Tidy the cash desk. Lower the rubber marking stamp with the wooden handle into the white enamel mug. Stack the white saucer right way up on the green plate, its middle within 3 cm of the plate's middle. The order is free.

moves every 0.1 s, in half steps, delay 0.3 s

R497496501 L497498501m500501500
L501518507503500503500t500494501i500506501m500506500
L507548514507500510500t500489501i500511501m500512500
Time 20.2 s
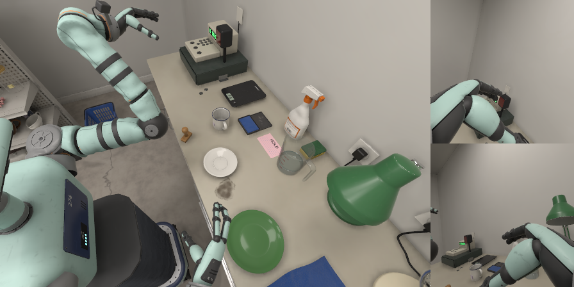C555 R491611278467538587577457548080t513490603i518589604m503590605e468658181 L456565404589543519513516402081t513510603i518411604m503411605e450613351

L514574517509502515500t500489501i500512501m500512500
L518590514511504520500t500488500i500511500m500512500e488598512
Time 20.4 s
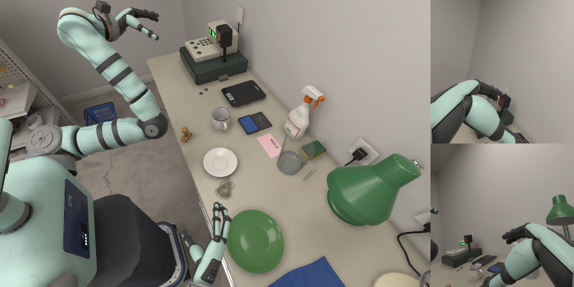C555 R491611278467538587577457548080t513490603i518589604m503590605e468658181 L457566405588543519513517402081t513509604i518413605m503412605e450615351

L518598508510506522500i500506500m500507500e482602507
L517602501507510523500t500489500i500506500e477598497
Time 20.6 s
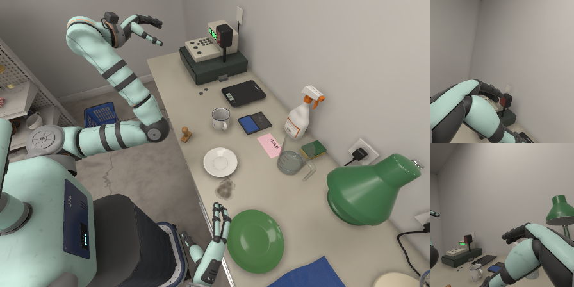C555 R491611278467538587577457548080t513490603i518589604m503590605e468658181 L458572406586546520512520403071t513503605i518420606m503419605e450618352

L513600495506512522500t500498500i500501500m500502500e474590489
L510600491501512522500t500498500i500501500e469586486
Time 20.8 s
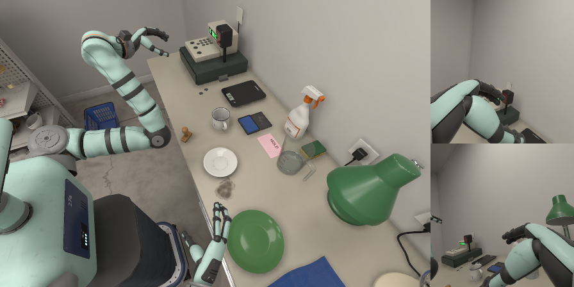C555 R491611278467538587577457548080t513490603i518589604m503590605e468658181 L460583408583552521509525404058t513496605i518426606m503426605e449629353

L507602490499512522500t501483498i500511499m500507499e460586496
L503602488499514522500t500499500i500502500m500503500e450588504
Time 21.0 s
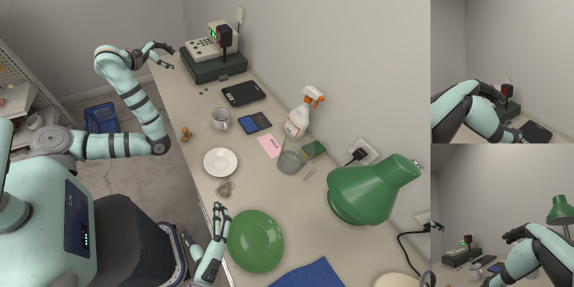C555 R491611278467538587577457548080t513490603i518589604m503590605e468658181 L463598407578560519501529404050t513491605i518429606m503428605e445645352

L502602486497514523500t500491499i500506500m500505500e441588511
L498600484495512522500t499507500i500497500m500499500e437580505
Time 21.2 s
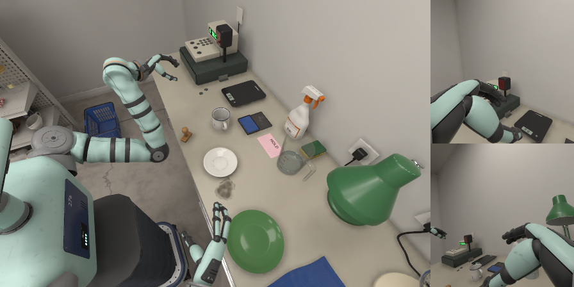C555 R491611278467538587577457548080t513490603i518589604m503590605e468658181 L464609406573566516494529404045t513488605i518431606m504430605e441655351

L494600484493512521500i500498500m500499500e433574499
R496498500 L490600483493512521500e433568494
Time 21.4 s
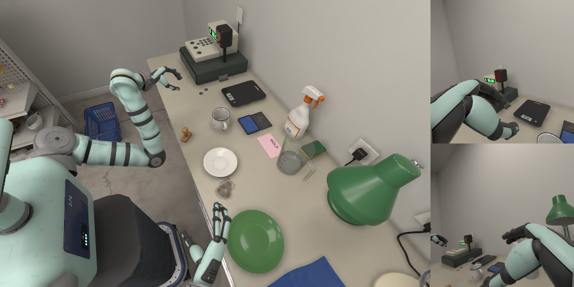C555 R491611278467538587577457548080t513490603i518589604m503590605e468658181 L464621404568573511487527405039t513484604i518434605m504432605e434665352

L487598481491512520500e427562496
L483598479491510520500e418558508
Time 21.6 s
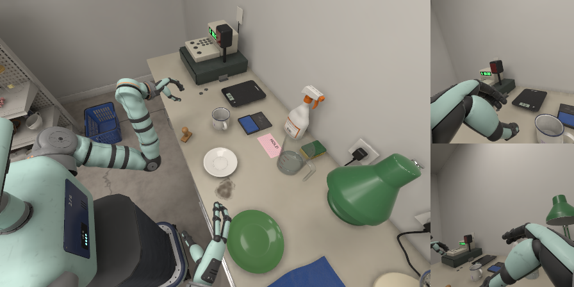C555 R491611278467538587577457548080t513490603i518589604m503590605e468658181 L464630402564577508483525405039t513485604i518434605m504432605e430669352

L482588481492510518500e414550517
L481576483491508516500e421538520
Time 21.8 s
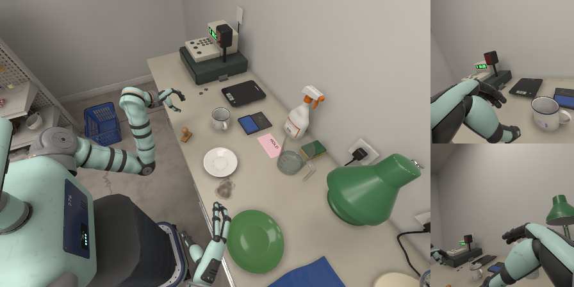C555 R491611278467538587577457548080t513490603i518589604m503590605e468658181 L463645399556583503475520405045t512489604i518432605m504431605e418681351

L486550487493506512500e447520516
L492520494e479506508
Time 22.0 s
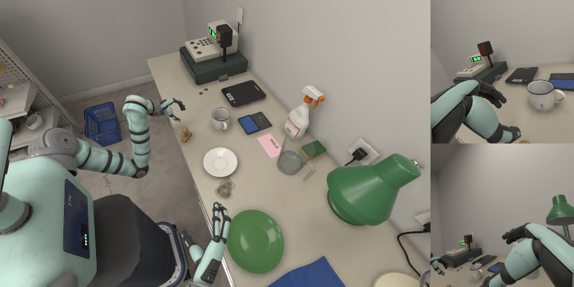C555 R491612278467538587577457548080t513490603i518589604m503590605e468658181 L461653397551586500472516405045t512489604i518432605m504431605e413684351

Le498500504
hold
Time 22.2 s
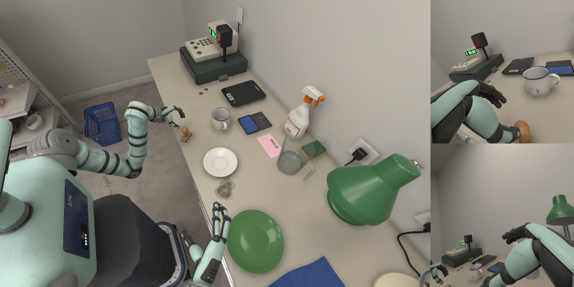C555 R491611278467538587577457548080t513490603i518589604m503590605e468658181 L459662395545589495468511406045t512489604i518432605m504431605e401689354

hold
hold
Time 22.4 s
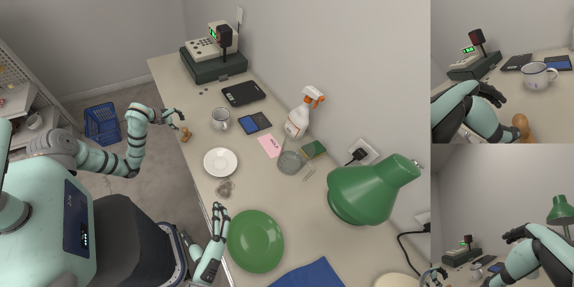C555 R491611278467538587577457548080t513490603i518589604m503590605e468658181 L459662395545589494468511406045t512489604i518432605m504431605e401690354

L497496503
L495494502
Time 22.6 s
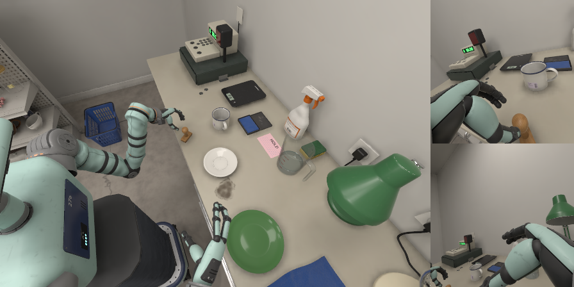C555 R491612278467538587577457548080t513490603i518589604m503590605e468658181 L459662395545589494468510406045t512489604i518432605m504431605e401690354

hold
hold
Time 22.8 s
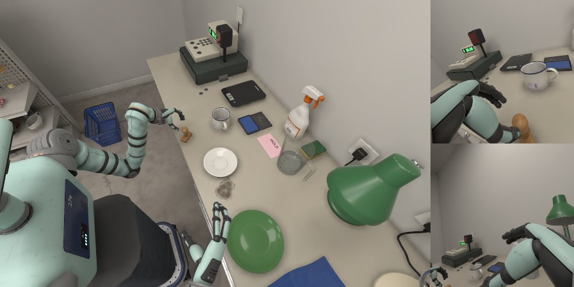C555 R491611278467538587577457548080t513490603i518589604m503590605e468658181 L459662395545589494468510406045t512489604i518432605m504431605e401690354

hold
L510512498e477504518
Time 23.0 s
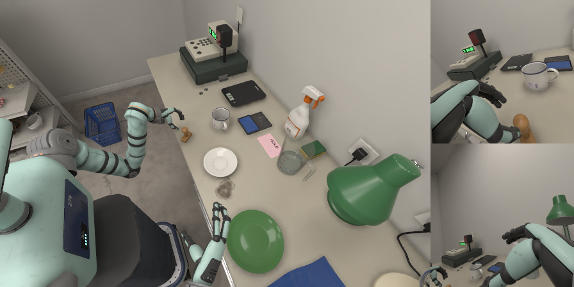C555 R491611278467538587577457548080t513490603i518589604m503590605e468658181 L458662395545589494468510406045t512489604i518432605m504431605e401689354

L519526495e454506534
L517534496e447506536
L510536498e452506525
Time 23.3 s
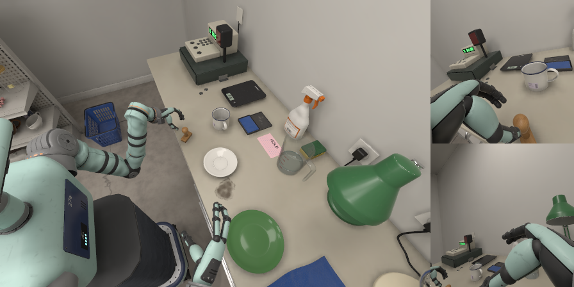C555 R491611278467538587577457548080t513490603i518589604m503590605e468658181 L459662395545589494468511406045t512489604i518432605m504431605e400690356

L505528498e467506511
L501518498e478504506
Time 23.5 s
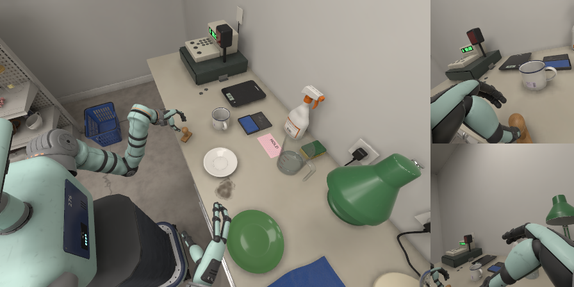C555 R491611278467538587577457548080t513490603i518589604m503590605e468658181 L462666394545589495468511406045t512489604i518432605m504431605e394690359

L498508499
hold
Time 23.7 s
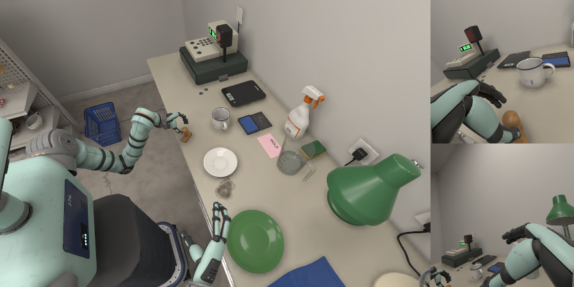C555 R491611278467538587577457548080t513490603i518589604m503590605e468658181 L463670394545589495468510406045t512489604i518432605m504431605e390691361

hold
hold
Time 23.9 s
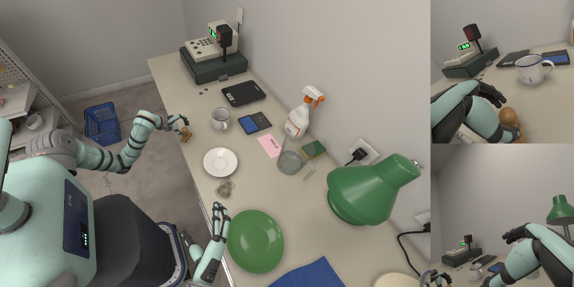C555 R491611278467538587577457548080t513490603i518589604m503590605e468658181 L463671394545589495468510406045t512489604i518432605m504431605e389691361

Lt500495500i500505500m500505500
hold
Lt500495500i500505500m500505500
Lt500496500i500506500m500505500
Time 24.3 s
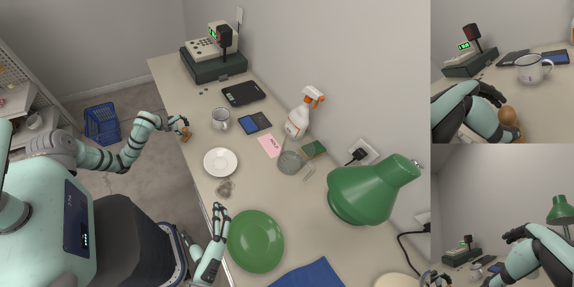C555 R491611278467538587577457548080t513490603i518589604m503590605e468658181 L463672394545589494468510406045t512489604i518432605m504431605e388691361

Lt500496500i500506500m500505500
Li500506500m500505500
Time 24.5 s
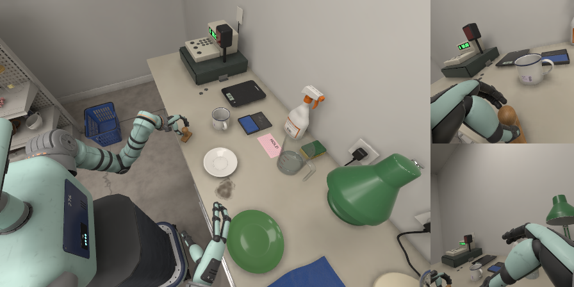C555 R491611278467538587577457548080t513490603i518589604m503590605e468658181 L463672394545589494468510406037t512486604i518436606m504436605e388691361

Lt500497500i500506500m500505500
Lt500497500i500506500m500505500
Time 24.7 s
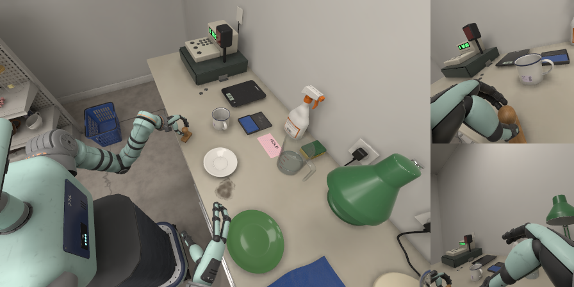C555 R491611278467538587577457548080t513490603i518589604m503590605e468658181 L463672394545589494468510406034t512484604i518438606m504437605e388691361

Lt500501500i500501500m500505500
Lt500496500i500503499m500500499
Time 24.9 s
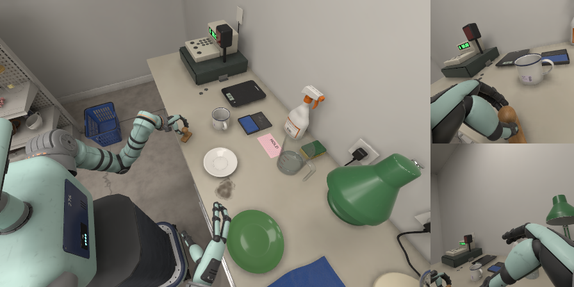C555 R491611278467538587577457548080t513490603i518589604m503590605e468658181 L463672394545589494468510406028t512482604i518442606m504441605e388691361

Lt501491498i500505498m500500499
Lt501486497i500508498m500501499
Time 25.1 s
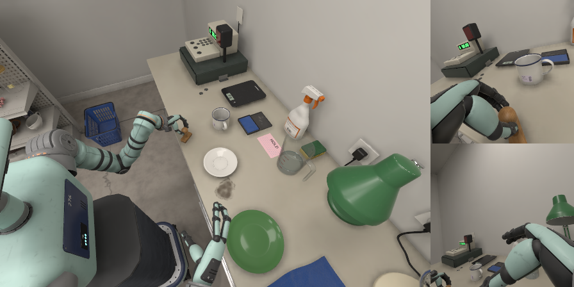C555 R491611278467538587577457548080t513490603i518589604m503590605e468658181 L463672394545589494468510406026t512483604i518445606m504444606e388691361

L497486501m500503499
L499462502i499509498m500505499e533490506
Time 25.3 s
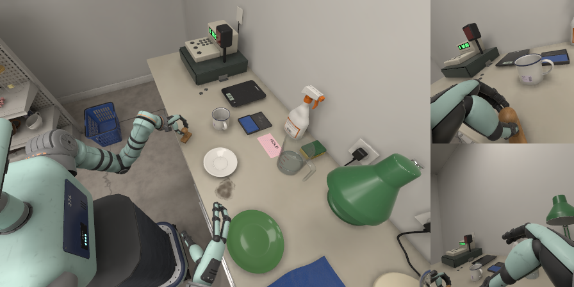C555 R491611278467538587577457548080t513490603i518589604m503590605e468658181 L463672394545589494468510406025t513482605i518445605m504443605e388691361

L505440502e553476519
L511424505e579466515
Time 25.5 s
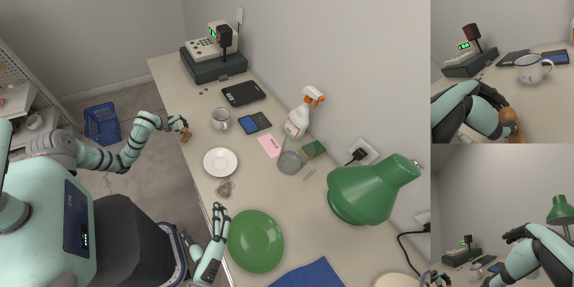C555 R491611278467538587577457548080t513490603i518589604m503590605e468658181 L463671394545589494468510406024t513480604i518445606m503443605e389691361

L525418513t501488497e595456507
L541422520e594446511
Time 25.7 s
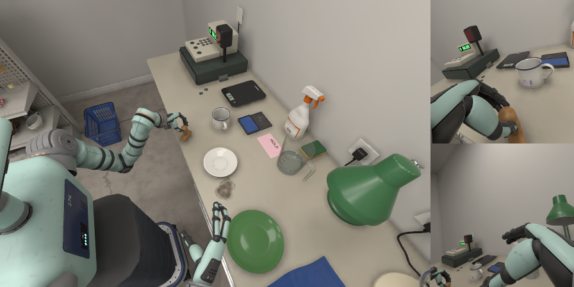C555 R491611278467538587577457548080t513490603i518589604m503590605e468658181 L464665394545589494468510406024t512481604i518445606m503443605e395689363

L558436528
L571456533
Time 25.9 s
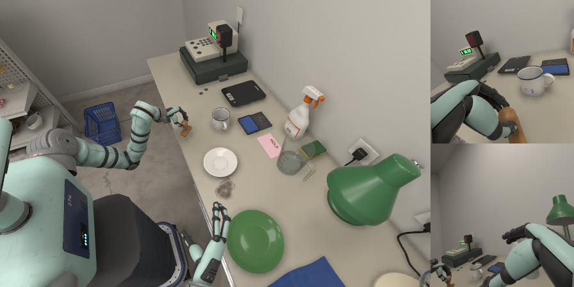C555 R491611278467538587577457548080t513490603i518589604m503590605e468658181 L465658395545589494467510406024t512481604i518445606m503444605e400687363

L579476539
L583492541
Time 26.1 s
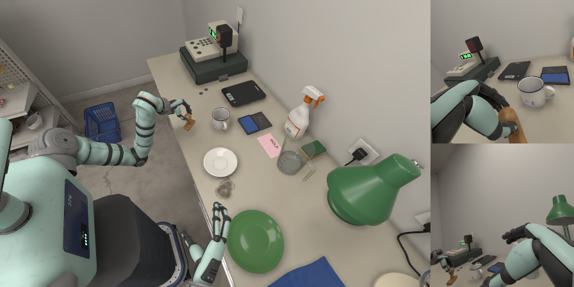C555 R491612278467538587577457548080t513490603i518589604m503590605e468658181 L473649399545589494467510406024t512481604i518445606m503444605e414678366

L583498541
L581500540
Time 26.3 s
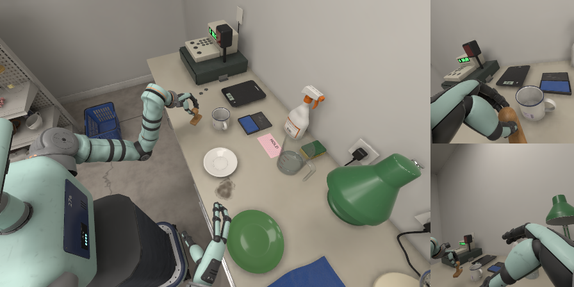C555 R491612278467538587577457548080t513490603i518589604m503590605e468658181 L482646403544590494467510406024t512481604i518445606m503444605e418672371

L572502536
L559502530
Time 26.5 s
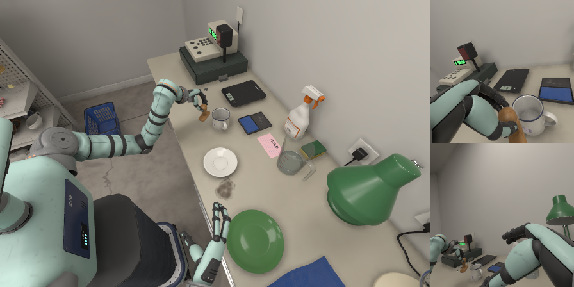C555 R491611278467538587577457548080t513490603i518589604m503590605e468658181 L491646407544590494467509406024t512481604i518445606m503444605e419667375

L537500521
L513498510
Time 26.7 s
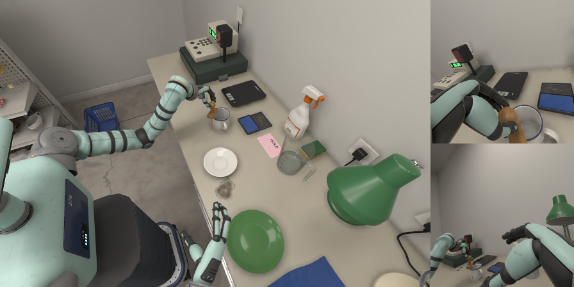C555 R491611278467538587577457548080t513490603i518589604m503590605e468658181 L498647411544590494467509406024t512481604i518445606m503444605e420665377

hold
L497498501
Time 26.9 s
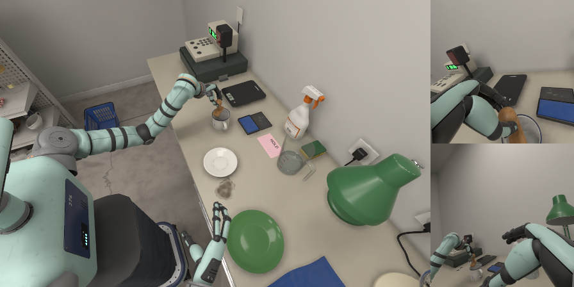C555 R491612278467538587577457548080t513490603i518589604m503590605e468658181 L504647414544590494467509406024t512481604i518445606m503444605e423660379

hold
L499504502
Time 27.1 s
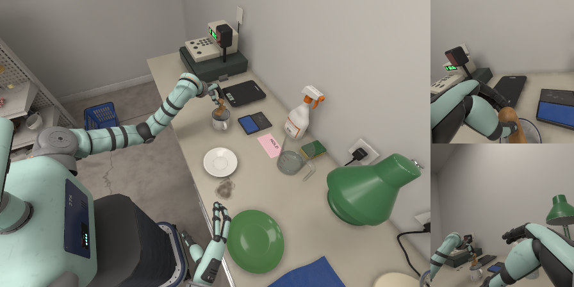C555 R491611278467538587577457548080t513490603i518589604m503590605e468658181 L505647414545589494468510406024t512481604i518445606m503444605e423659380

L503514503
L503524503
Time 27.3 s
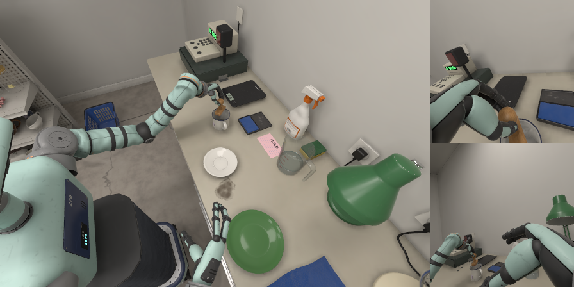C555 R491611278467538587577457548080t513490603i518589604m503590605e468658181 L505647414545589494468510406024t512481604i518445606m503444605e423659380

L499530502
L497540501e481518505
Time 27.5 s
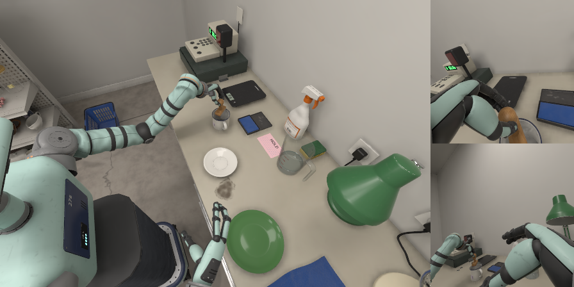C555 R491611278467538587577457548080t513490603i518589604m503590605e468658181 L506649415545589494468510406024t512481604i518445606m503444605e422660380

L498554499e474522504
L496562498
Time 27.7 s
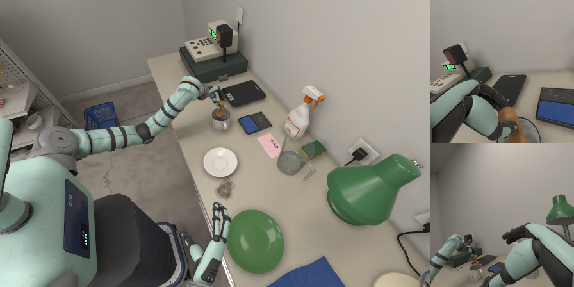C555 R491611278467538587577457548080t513490603i518589604m503590605e468658181 L506653415545589494468510406024t512481604i518445606m503444605e421661380

L496558498
L499548497
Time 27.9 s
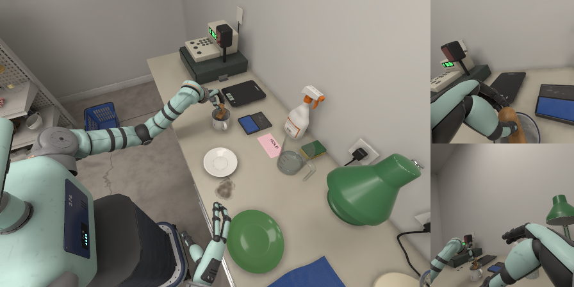C555 R491611278467538587577457548080t513490603i518589604m503590605e468658181 L506659415545589494468510406024t512481604i518445606m503444605e418664381

L499532497
L497518497
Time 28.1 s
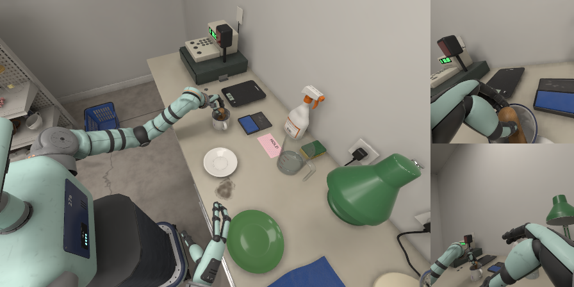C555 R491611278467538587577457548080t513490603i518589604m503590605e468658181 L506664415545589494468510406024t512481604i518445606m503444605e417665380

hold
hold
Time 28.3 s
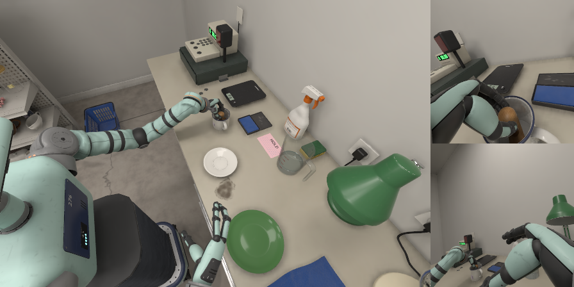C555 R491611278467538587577457548080t513490603i518589604m503590605e468658181 L506670415545589494468510406024t512481604i518445606m503444605e414668379

hold
Lt501491498i500507498m500503499
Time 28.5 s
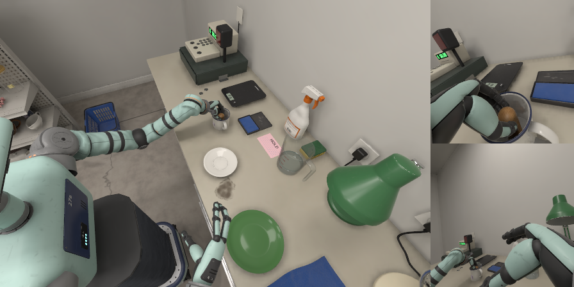C555 R491611278467538587577457548080t513490603i518589604m503590605e468658181 L506671414545589494468510406024t512481604i518445606m503444605e414669379

Lt500497500i500502500m500501500
Lt500501500i500499500m500499500
Lt500501500i500499500m500498500
Lt500502500i500498500m500498500
Lm500498500
Lm500497500
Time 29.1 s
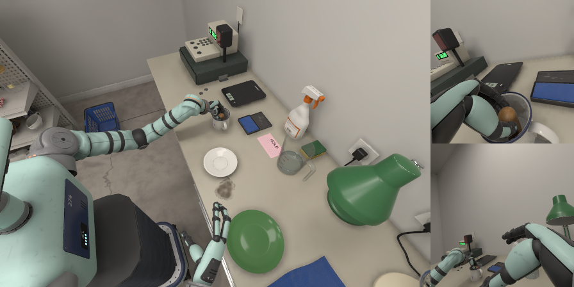C555 R491611278467538587577457548080t513490603i518589604m503590605e468658181 L506671414545589494468510406026t512482604i518444606m503443605e414669379

Lt500503500
Lm500497500
Lt500504500
